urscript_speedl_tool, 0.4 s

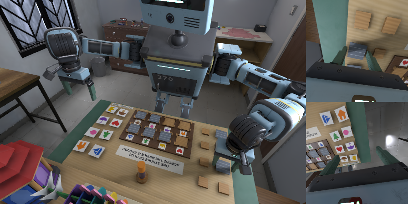R -296 387 505, 0 100 0, -96 0 30, 110. L 281 547 283, 0 100 -1, -93 0 37, 58. Base. Camera 1434, 1 64 77, 100 -2 0

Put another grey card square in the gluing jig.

speedl(in_tool([0.000, 0.000, 0.000, 0.00, 0.00, 0.00]), a=5) # right
rq_move(0) # right
speedl(in_tool([0.000, 0.000, 0.001, 0.00, 0.00, 0.00]), a=5) # left
rq_move(145) # left
set_base([0.000, 0.000, 0.000])
